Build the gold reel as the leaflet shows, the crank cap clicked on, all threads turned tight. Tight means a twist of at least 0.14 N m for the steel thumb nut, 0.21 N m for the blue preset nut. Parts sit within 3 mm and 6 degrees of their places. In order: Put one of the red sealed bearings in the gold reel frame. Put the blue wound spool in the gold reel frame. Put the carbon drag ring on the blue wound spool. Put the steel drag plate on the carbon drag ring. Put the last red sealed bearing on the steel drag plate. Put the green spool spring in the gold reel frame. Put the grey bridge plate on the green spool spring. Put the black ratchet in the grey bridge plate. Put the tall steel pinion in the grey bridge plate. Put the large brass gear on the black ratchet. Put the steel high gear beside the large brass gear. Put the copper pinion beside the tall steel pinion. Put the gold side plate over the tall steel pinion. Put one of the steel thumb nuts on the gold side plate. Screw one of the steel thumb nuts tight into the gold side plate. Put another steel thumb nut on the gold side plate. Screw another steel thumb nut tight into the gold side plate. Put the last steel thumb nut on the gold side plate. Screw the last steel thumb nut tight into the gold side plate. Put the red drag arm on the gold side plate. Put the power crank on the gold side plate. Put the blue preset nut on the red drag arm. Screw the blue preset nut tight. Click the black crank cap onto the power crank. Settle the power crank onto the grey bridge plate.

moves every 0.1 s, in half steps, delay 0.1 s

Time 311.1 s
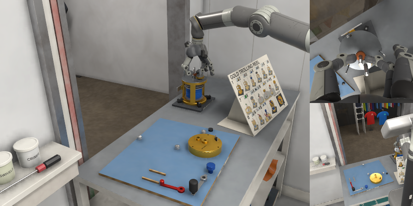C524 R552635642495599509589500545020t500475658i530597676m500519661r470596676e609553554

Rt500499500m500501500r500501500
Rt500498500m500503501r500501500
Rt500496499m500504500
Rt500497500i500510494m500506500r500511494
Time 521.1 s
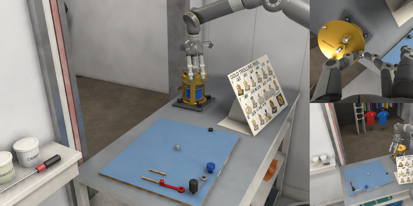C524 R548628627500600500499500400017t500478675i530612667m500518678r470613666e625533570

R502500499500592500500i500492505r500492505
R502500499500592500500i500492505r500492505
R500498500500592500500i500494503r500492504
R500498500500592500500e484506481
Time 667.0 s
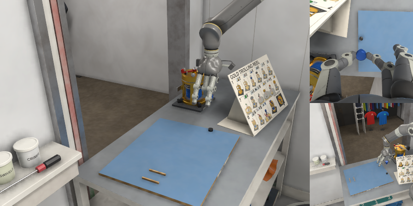C524 R558629561500600500449500414024t500474676i530598675m500522678r470595676e634503533

R501470618500498500500
R497470616500496500500
R495472617e489524544
R494474618502496499500
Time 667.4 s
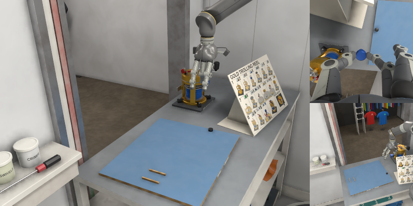C524 R558622587500600499451499413024t500474676i530598675m500522678r470595676e634505544

R490476616
R489478618501498502500
R489478618501496502500
R490478616
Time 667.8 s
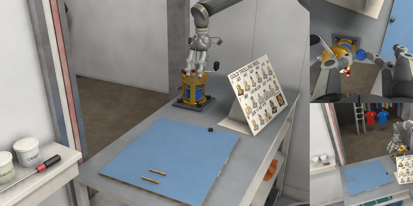C524 R555617613500600499454500411024t500474676i530598675m500522678r470595676e631514556

R490478611501498502500
R489482595501498502500
R492484580503498501500
R493494558503498501500
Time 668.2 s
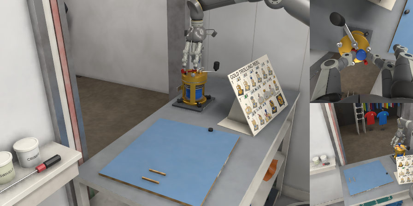C524 R553612635500600499455499411024t500474676i530598675m500522678r470595676e627529570

R494508534
R498512515
hold
hold
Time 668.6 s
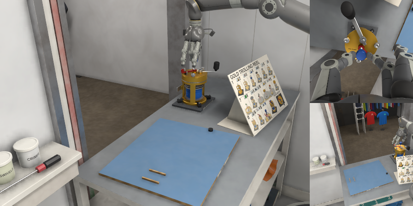C524 R552614642500600500456500410024t500474676i530598675m500522678r470595676e625540576

hold
hold
R497506499
R497514499
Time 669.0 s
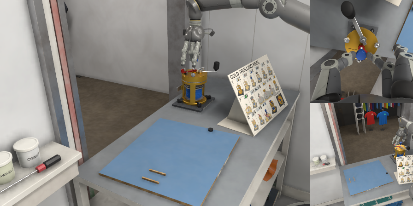C524 R552613642500600500456500410024t500474676i530598675m500522678r470595676e625540576

R499518498
R500518500
R500516500
R500514500
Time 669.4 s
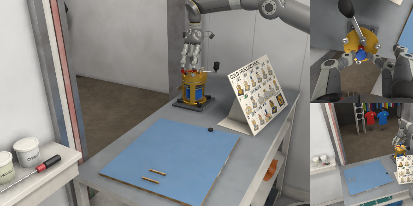C524 R551617642500600500456500410024t500474676i530598675m500522678r470595676e625540576

hold
R500502500500506500500
R500502500500542500500
R500500500500580500500
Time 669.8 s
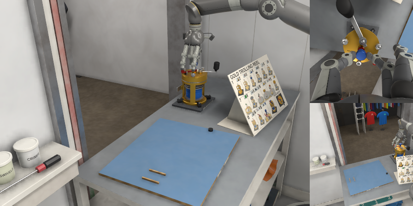C524 R551619642500600500450500413024t500474676i530598675m500522678r470595676e625541576

R498500501500598500500
R498500501500602500500
R500500500498600501500
R500500500498600501500
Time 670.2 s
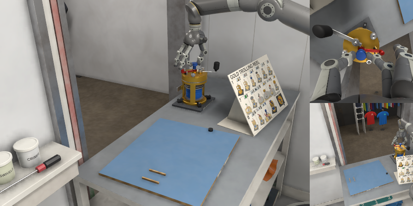C524 R551619642500600500405500469024t500474676i530598675m500522678r470595676e623542575

R500500500500600500500
R500500500500602500500
R500500500500602500500
R500500500500600500500
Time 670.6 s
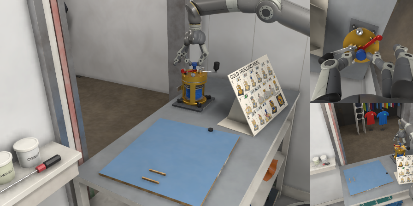C524 R551619643500600500411500545024t500474676i530598675m500522678r470595676e621542573

R500500500500600500500
R500500500500600500500e488510488
R500500500500600500500
R500500500500602500500
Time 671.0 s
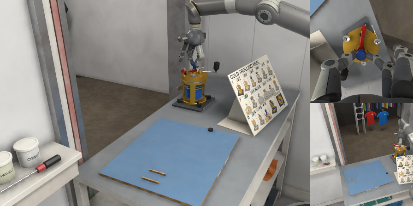C524 R551619643500600500467500594024t500474676i530598675m500522678r470595676e619544571

R500500500500602500500
R500500500500600500500
R500500500500600500500
R500500500500600500500
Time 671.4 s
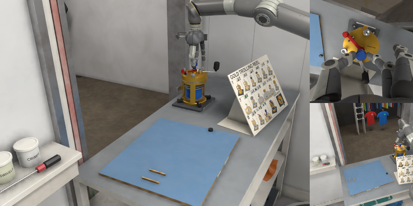C524 R552619643500600500543500590024t500474676i530598675m500522678r470595676e618546570

R500500500500590500500
R499500498500554500500
hold
R500500500500502500500
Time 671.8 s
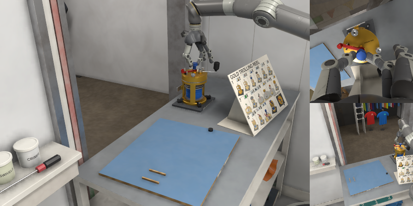C524 R552619642500600500583500556024t500474676i530598675m500522678r470595676e616546568

hold
hold
R500500500500498500500t500509497i500499500m500486496
R500500500500494500500t500503499m500496499
R500500500500480500500t500499500i500501500m500501500
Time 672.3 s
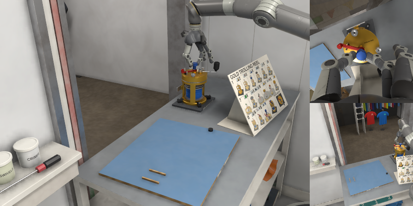C524 R552619642500600500582500557025t500474676i530597676m500523678r470595676e616546568

R500500500500462500500t500498500i500501500m500502500
R500500500500434500500t500496500m500502500
R500498500500410500500t500496500m500503500
R500498500500400500500t500497500
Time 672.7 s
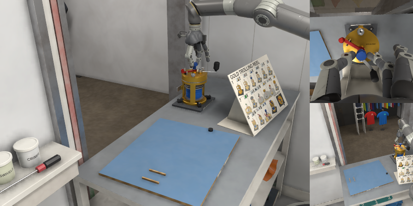C524 R552619642500600500554500584031t500471676i530598675m500526678r470595676e617546569

R500498500500398500500i500505497m500503500r500505498
R500500500500398500500i500514491r500517491
R500500500500398500500i500516490r500520488
R500500500500398500500i500516489r500518488
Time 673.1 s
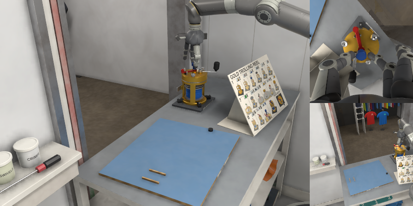C524 R551619642500600500479500598036t500469676i530607670m500529679r470606671e619544571

R500500500500400500500i500513490r500514490
R500500500500400500500i500510492r500509493e504498502
R500498500500398500500r500505496
R499500498500398500500
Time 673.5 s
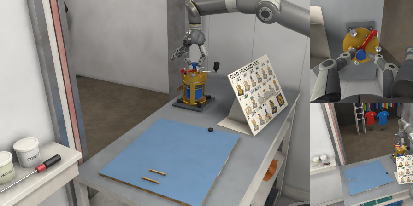C524 R551619642500600500416500555036t500469676i530623659m500529679r470623659e620543572

R502500499500400500500i500501499r500503497
R502500499500400500500r500502498
R500498500500400500500
R500500500500400500500r500503497
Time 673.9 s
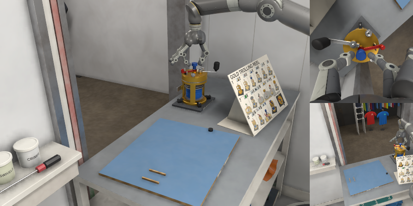C524 R551618642500600500402500480036t500469676i530624657m500529679r470623659e622542574

R500500500500398500500r500503497
R500500500500410500500
R500498500500452500500
R500500500500486500500
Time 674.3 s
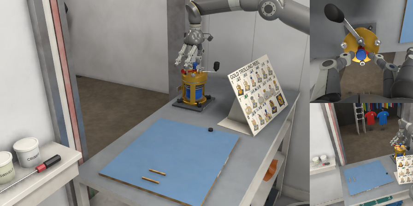C524 R551618642499600500437500422036t500469676i530624657m500529679r470622659e624541576

hold
hold
Rt500505500m500494499r500502498
hold
Rt500505500m500494500
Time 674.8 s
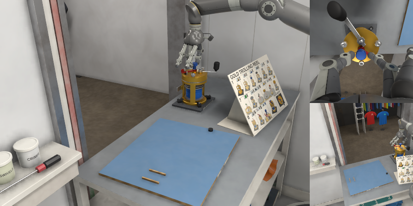C524 R551618642499600500439500421035t500470676i530624657m500528678r470622659e624541576

Rt500500501m500495500r500503497
Rt500501500m500499500
Rt500505498i500497502m500494497r500502498
Rt500509497i500493506m500488496r500498502
Rt500510496i500492506m500486495r500494505
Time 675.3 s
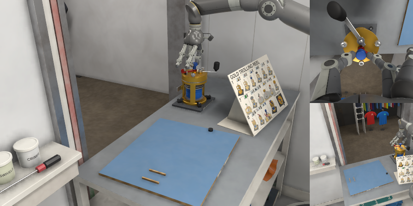C524 R551618642499600500439500421027t500472676i530623658m500523678r470621661e624541576

R500498500500508500500t500510497i500492506r500492506
R500498500500528500500i500492506r500492506
R500498500500552500500i500492505r500494504
R500498500500578500500i500492505r500494504
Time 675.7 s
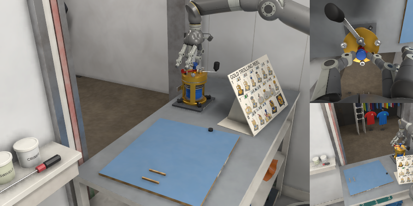C524 R551619642500600500432499427025t500474675i530614665m500522678r470613667e624542576

R500498500499594498500i500492505r500495503
R500498500499600498500i500492505r500495503
R500498500500600500500i500492504r500496502
R502498499502600499500i500491504r500496502
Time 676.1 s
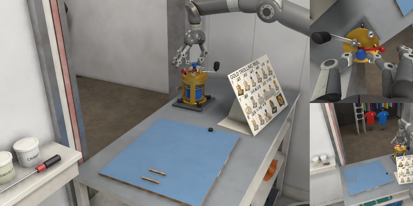C524 R551619643500600499401500486025t500474676i530604672m500522678r470606671e622543575

R501498497502600499500i500493503r500496502
R499498498500600500500r500495502
R499498498500600500500
R499498498500602500500r500496502e487506487
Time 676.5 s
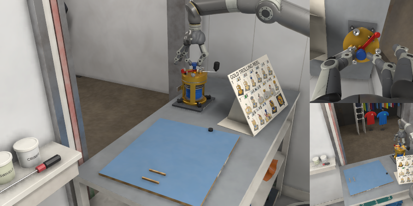C524 R551619643500600500419500558025t500474676i530595675m500522678r470601674e621543573

R499498498501600502500r500496502
R499498498500600500500
R500498500500600500500
R500498500500600500500
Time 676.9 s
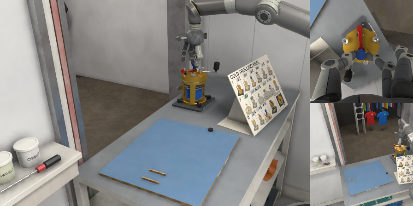C524 R552619643500600500483500599025t500474676i530595676m500523678r470596676e619544570

R499498498500600500500
R500498500500600500500
R500498500500600500500
R499498498500582500500
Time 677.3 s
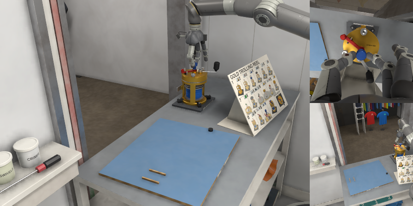C524 R552619642500600500556500583025t500474676i530595676m500523678r470595676e617546569

R500498500501542502500
R500498500
hold
hold
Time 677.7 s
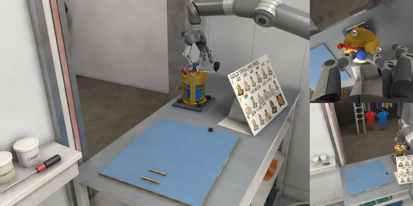C524 R552619642500600500583500555025t500474676i530595676m500523678r470595676e616546567

R500498500500496500500t500505499m500492498
R498498501500492500500t500501500m500499500
R498498501500480500500t500499500m500501500
R500500500500462500500t500497500m500502500
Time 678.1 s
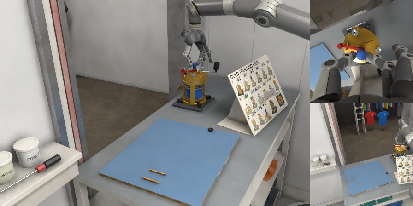C524 R551619642500600500582500558026t500474676i530595676m500524678r470595676e616546568

R502500499500434500500t500496500m500503500
R502500499500410500500t500496500
R500500500500400500500i500505498r500505497
R500500500500398500500i500515492m500502500r500517491
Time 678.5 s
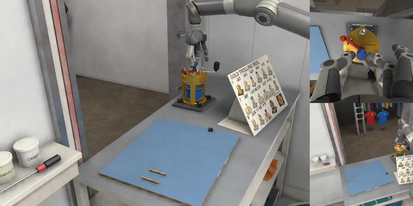C524 R551618642500600500546500589033t500470676i530595676m500527678r470595676e617544569

R501500502500398500500i500517491r500517490
R500500500500398500500i500516490r500516489e504502507
R500500500500400500500i500514491r500513490
R500500500500400500500i500512491r500511491
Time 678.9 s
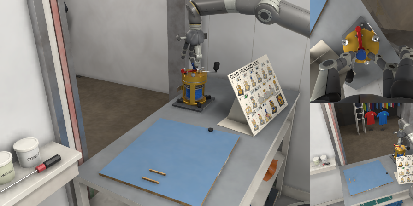C524 R551618642500600500470500595036t500469676i530612667m500529678r470612666e619544571

R501500502500398500500r500507494
R500500500500398500500i500504496r500504497
R500500500502400499500
R502500499502398499500
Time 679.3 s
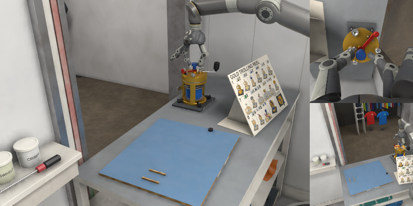C524 R551619643499600500411500546037t500469676i530623658m500529678r470624657e621543573

R502498499500398500500
R500498500500400500500
R500500500500400500500
R499502498499400498500
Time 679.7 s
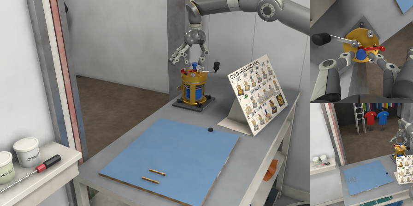C524 R551618642499600500404500470037t500469676i530624657m500529678r470624657e623542574

R500500500500412500500
R500500500500450500500
hold
hold
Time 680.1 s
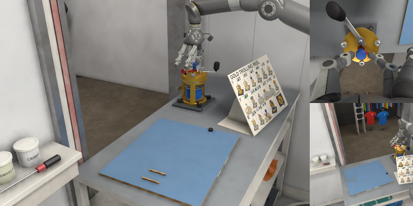C524 R551618642500600500438500421037t500469676i530624657m500529678r470624657e624542576

hold
R501500502500500500500t500505500m500494500
hold
Rt500505500m500494500
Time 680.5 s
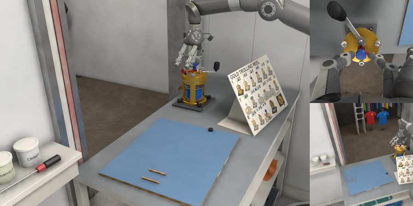C524 R551618642500600500439500421035t500470676i530624657m500528678r470624657e624542576

Rt500505500m500494500
Rt500502499m500496498
Rt500505498i500497503m500490496r500497503
Rt500509496i500493505m500485494r500493506
Rt500510497i500492506m500485495r500493506
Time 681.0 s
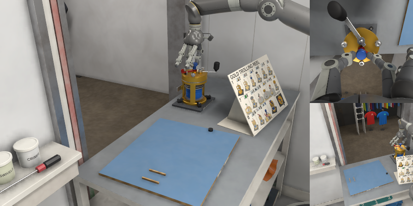C524 R551619642500600500439500421026t500473676i530624657m500523678r470624658e624542576

R500498500500508500500i500492506m500485495r500492506
R502498499500528500500i500492505r500492506
R502498499500552500500i500492505r500492506
R500498500500576500500i500492505r500492505
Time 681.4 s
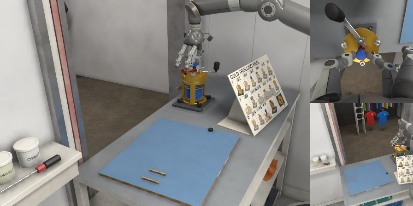C524 R551619642500600500431500427025t500474676i530614665m500523678r470614666e624542576

R500500500500594500500i500494504r500493505
R499498498500600500500i500494504r500495503
R499498498500600500500i500494504r500496502
R500498500500600500500i500494503r500499500
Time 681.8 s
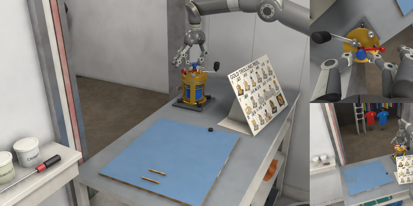C524 R551619643500600500401500485025t500474676i530605670m500523678r470606671e623543575

R500498500500600500500i500494504r500498501e487504487
R499498498500600500500i500494503r500496502
R499498498500600500500
R500498500500602500500
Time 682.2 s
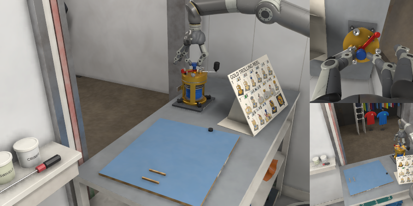C524 R551619643500600500419500558025t500474676i530598675m500522678r470602673e620543572

R499498498500600500500i500498501r500497501
R499498498500600500500
R499498498500600500500r500497501
R499498498500600500500r500496501
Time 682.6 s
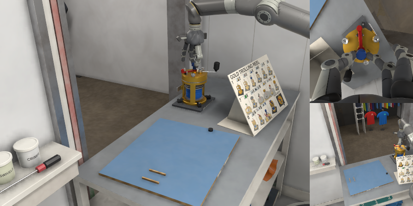C524 R552619643500600500483500599025t500474676i530595676m500523678r470598675e619545571

R499498498500600500500
R499498498500600500500
R498498501500600500500
R498498501500582500500
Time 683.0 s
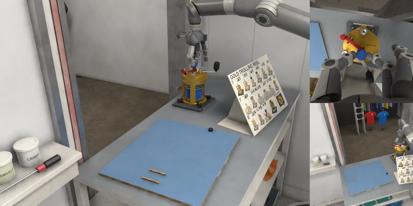C524 R552619642500600499557500582025t500474676i530594676m500523678r470594676e617546569

R498498501503542501500
hold
R500498500500500500500
hold
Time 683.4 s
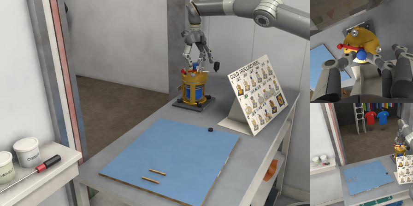C524 R552619642500600500583500555025t500474676i530594676m500523678r470594676e616546567

hold
R498498501500496500500t500505498m500491497
R498498501500492500500t500501500m500499500
R500498500500478500500t500498500m500501500
